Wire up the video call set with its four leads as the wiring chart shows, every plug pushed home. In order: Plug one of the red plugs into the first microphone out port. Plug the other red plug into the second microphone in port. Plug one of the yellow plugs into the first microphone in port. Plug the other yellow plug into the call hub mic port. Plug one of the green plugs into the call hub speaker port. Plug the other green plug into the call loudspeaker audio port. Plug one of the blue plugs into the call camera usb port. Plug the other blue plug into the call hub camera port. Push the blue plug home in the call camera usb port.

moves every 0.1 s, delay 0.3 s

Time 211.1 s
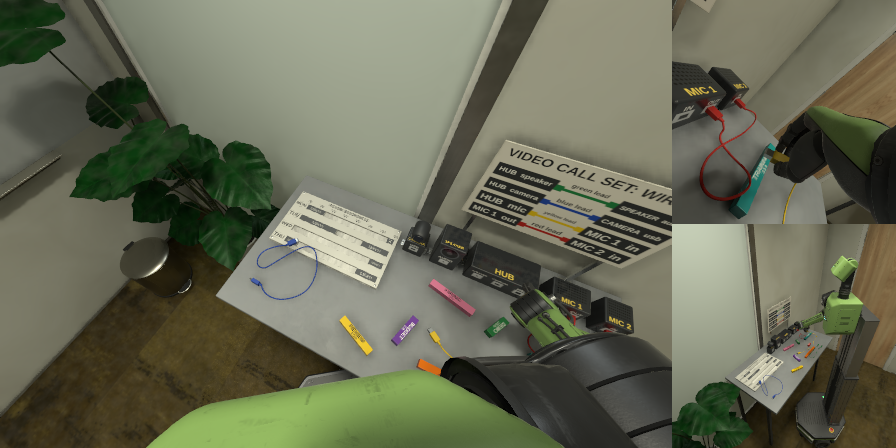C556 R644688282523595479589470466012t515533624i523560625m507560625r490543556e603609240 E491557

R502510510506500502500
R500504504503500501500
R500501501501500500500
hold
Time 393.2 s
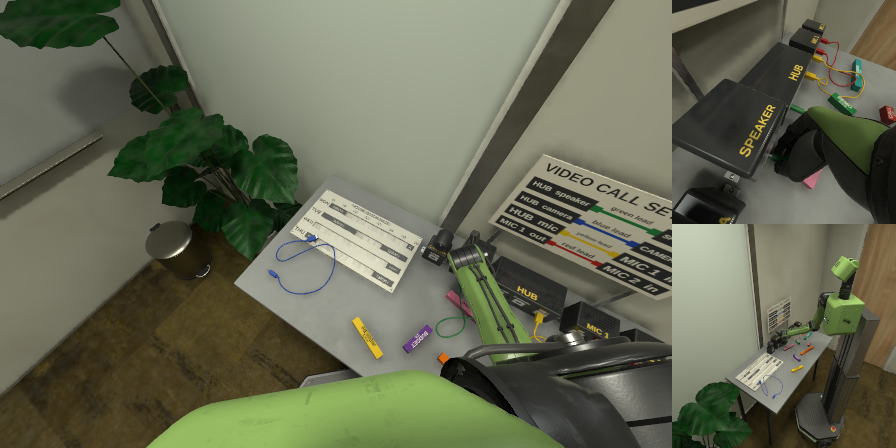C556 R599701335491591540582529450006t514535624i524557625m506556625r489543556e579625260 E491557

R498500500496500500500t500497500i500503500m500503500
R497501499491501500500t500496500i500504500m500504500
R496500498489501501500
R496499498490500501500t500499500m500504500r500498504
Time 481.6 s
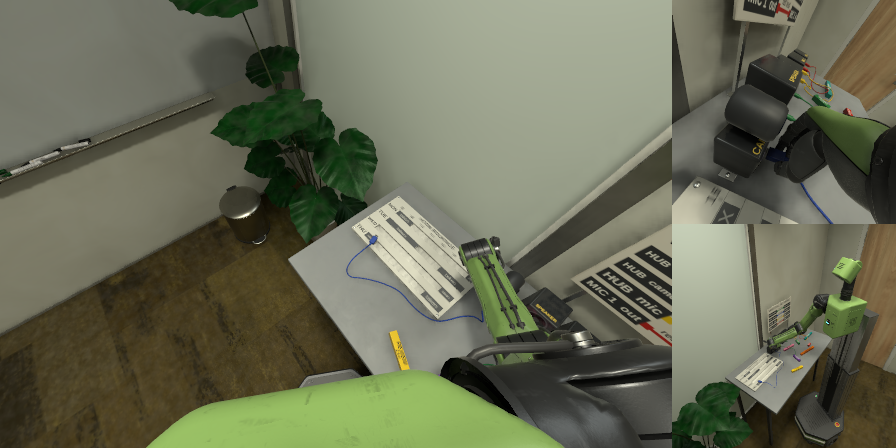C556 R613701317511599508560500420009t515535624i524561626m506557624r490540562e581623268 E491557

Rt503525490i497484494m499488495r500501497
R500500502500501500500t505537480i495478490m499482490
R501500503500502500500t506540478i495476489m499480489r500501498
R501500504500503500500t506541477r500501498
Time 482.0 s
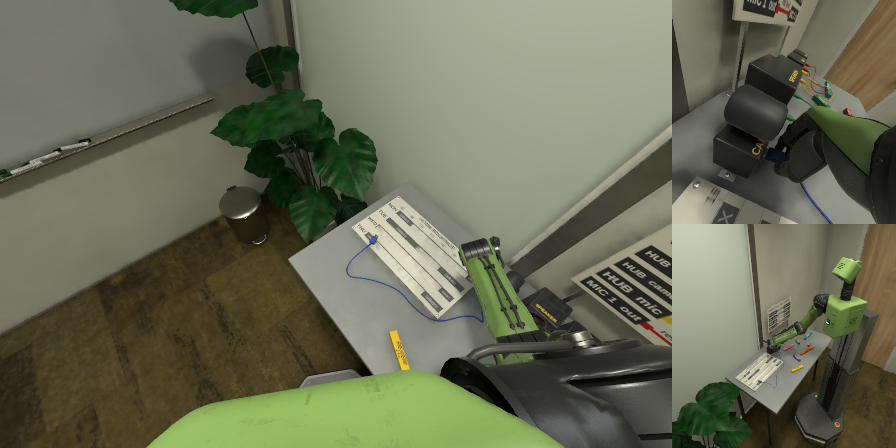C556 R613701317511599508560500420008t515535624i525560626m506556625r490541559e581623268 E491557

R502500504500504499500i498475489m500481489
R503500504500504499500r500501499
R504501505500503500500
R504500507t507541477m499479488
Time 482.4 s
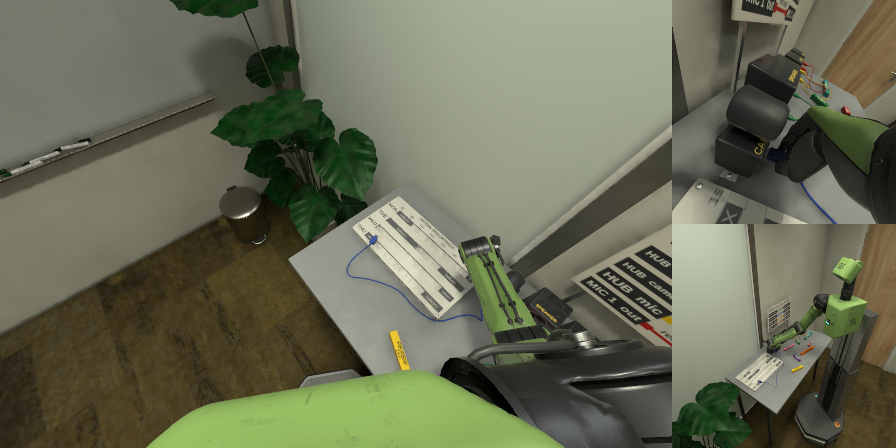C556 R613701318512599507556499417007t514536624i521560626m505555625r490542557e580622271 E491557

R504499507501500500500
hold
R503499507
hold
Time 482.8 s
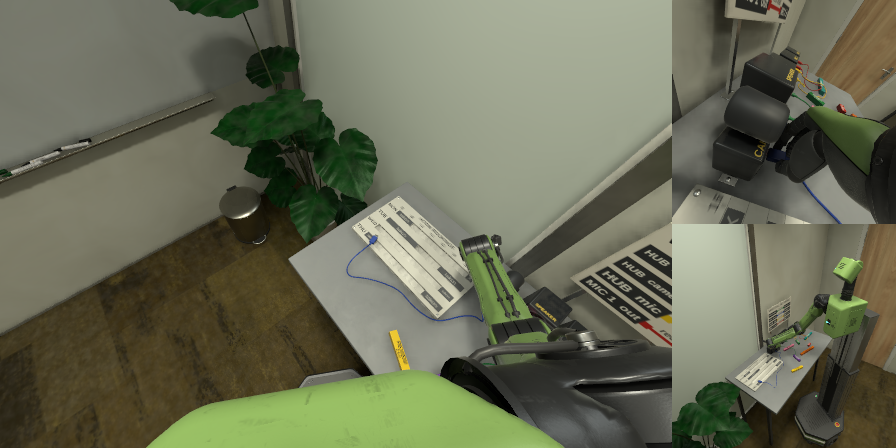C556 R613701318513599506553498416006t513536623i528559626m505556625r490543556e580622274 E491557

R502499508501500500500
R502498509501501500500
R503498510501501500500
R504498511501501500500
R504498511501501500500
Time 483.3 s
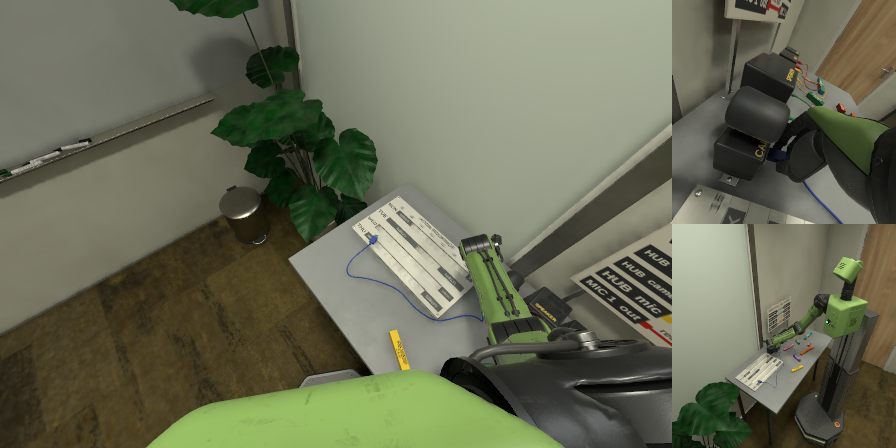C556 R613701319513599505552498415006t513537623i528560626m505556626r490543556e579622275 E491557

R505499511501501500500
hold
R506499510502499500500
hold
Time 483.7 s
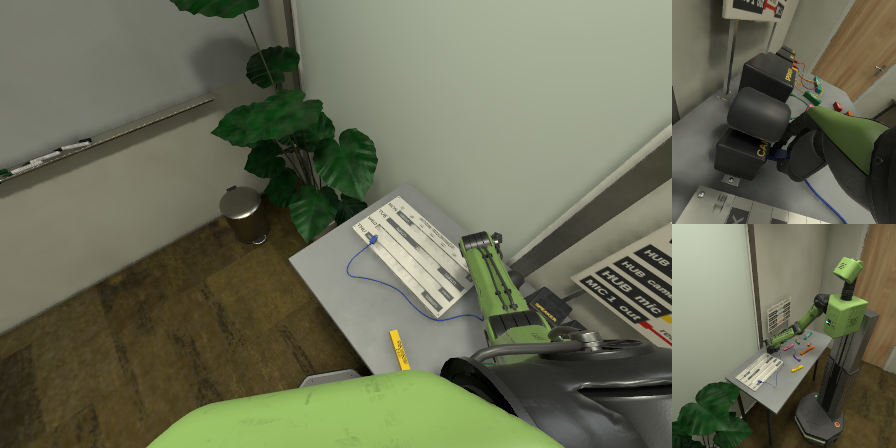C556 R614701320513599504549497413005t512539622i529562626m505557626r490543556e579621278 E491557

hold
R505499511
hold
R505499512
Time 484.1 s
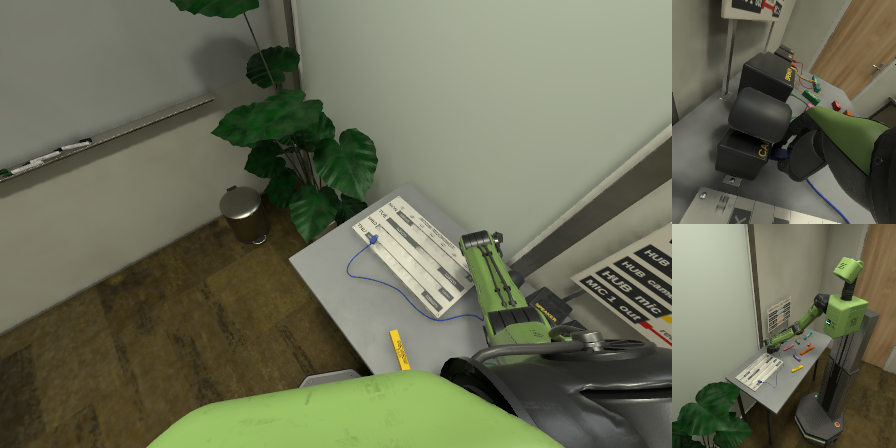C556 R614701320513599504548497412004t512540622i529562627m505557626r490543556e579621279 E491557

R505499513
R505499513
R506499513502498500500
R506499512i489470488m500477487
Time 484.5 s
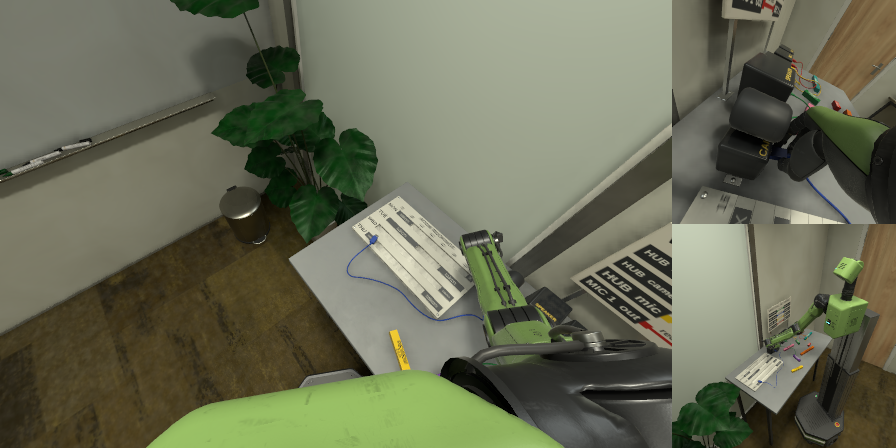C556 R614701321513599504548497412004t512541622i529563627m505557626r490543556e579620280 E491557

hold
R505499511
hold
hold
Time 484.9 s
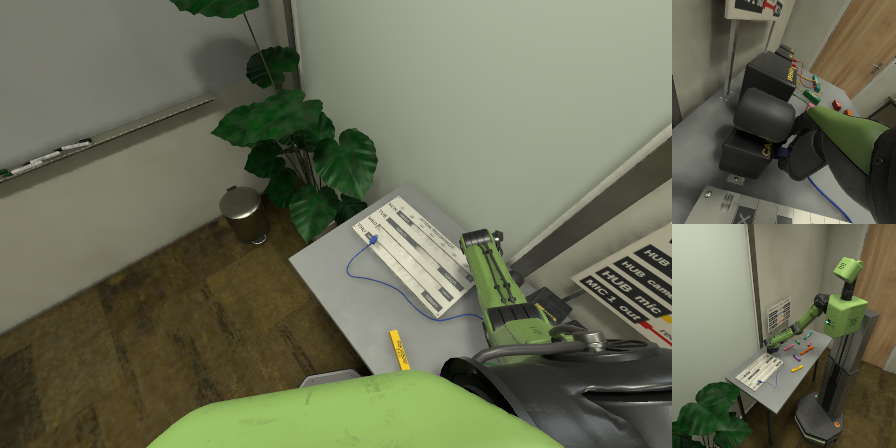C556 R614701321513599504548497412003t512543621i529564627m505557626r490543556e579620280 E491557

R506499511502498500500
R506499512
R506499513
R506499513502498501500
Ri490468487m499476486
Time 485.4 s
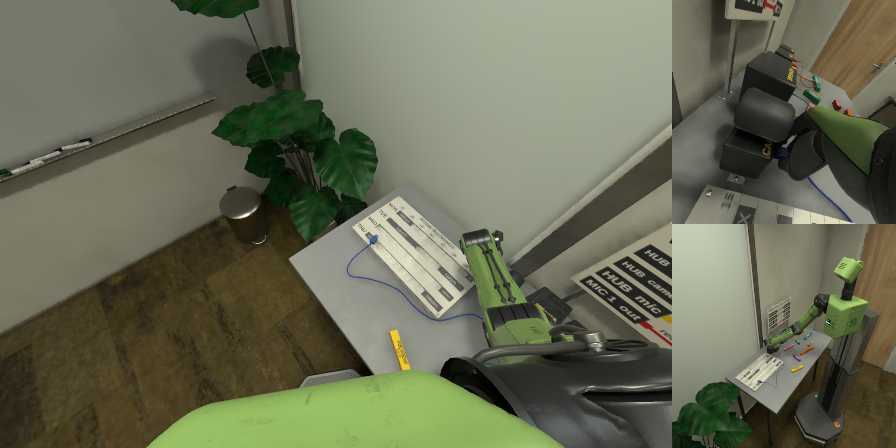C556 R614701321513599505548498412003t512543621i529565627m505557627r490543556e579620280 E491557

hold
hold
R506499509502496500500
R505499506502494500500
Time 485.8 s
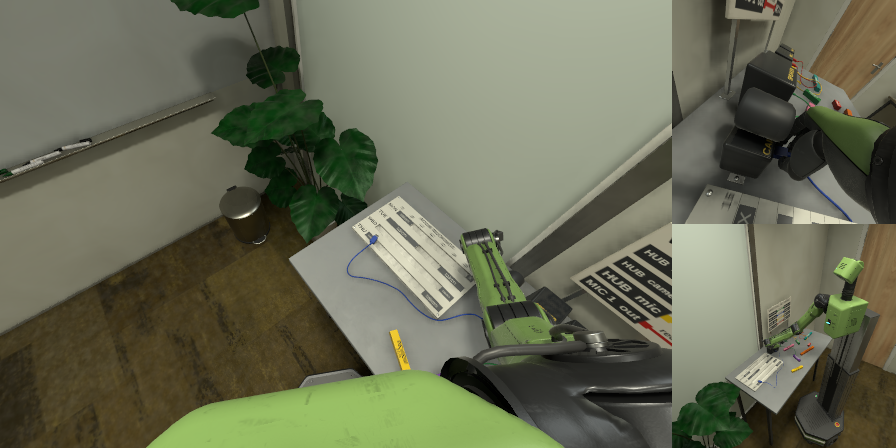C556 R614701322513599504548498412003t512543621i526566628m505558627r490543556e579620281 E491557

R504499504502493501500
R504499501502493501500
hold
R503499503
